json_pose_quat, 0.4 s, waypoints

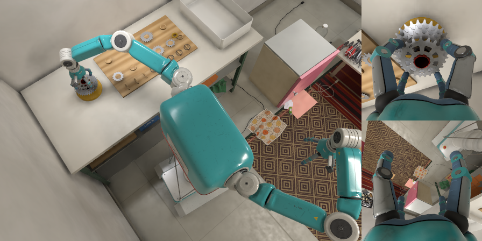R 375 -304 282, 0 0 -100, 0 100 0, 126, tips 0 -73 123, 72 0 123, 0 72 123, -72 0 123. L -364 644 103, -1 0 -100, -92 -40 0, 93, tips 0 54 123, 53 0 123, 0 -52 123, -52 0 123. Base. Camera -237 -268 1332, 17 33 -93, 87 -49 -1
{"right": {"position": [0.375, -0.304, 0.282], "rotation": [0.000, -0.001, -1.000, -0.001], "gripper": 0.126, "thumb": [0.000, -0.073, 0.123], "index": [0.072, 0.000, 0.123], "middle": [0.000, 0.072, 0.123], "ring": [-0.072, 0.000, 0.123]}, "left": {"position": [-0.364, 0.644, 0.103], "rotation": [0.000, 0.836, -0.548, -0.003], "gripper": 0.093, "thumb": [0.000, 0.054, 0.123], "index": [0.053, 0.000, 0.123], "middle": [0.000, -0.052, 0.123], "ring": [-0.052, 0.000, 0.123]}, "base": [0.000, 0.000, 0.000]}

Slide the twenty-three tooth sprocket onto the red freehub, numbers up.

{"right": {"position": [0.375, -0.304, 0.283], "rotation": [0.002, 0.000, -1.000, 0.000]}, "left": {"position": [-0.363, 0.644, 0.094], "gripper": 0.078, "thumb": [0.000, 0.051, 0.123], "index": [0.047, 0.002, 0.123], "middle": [0.000, -0.047, 0.123], "ring": [-0.046, 0.002, 0.123]}, "base": [-0.001, 0.000, 0.001]}
